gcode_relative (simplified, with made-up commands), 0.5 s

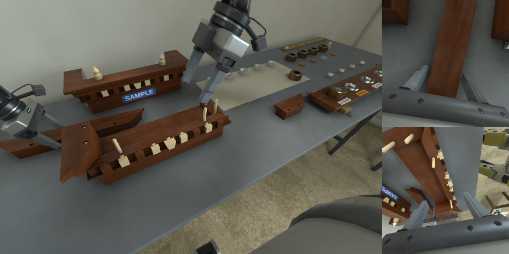R 400 -171 1030, 0 47 -88, -100 0 0, 80. L 604 221 831, -1 -34 -94, -100 3 0, 76. Base. Head -24 46. Camera 114 -33 1228, 64 -28 -72, -41 -91 0

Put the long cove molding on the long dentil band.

T2 G91 G1 X0.7 Y-0.1 Z-0.4 A0.0 B0.0 C-0.5 S36.3
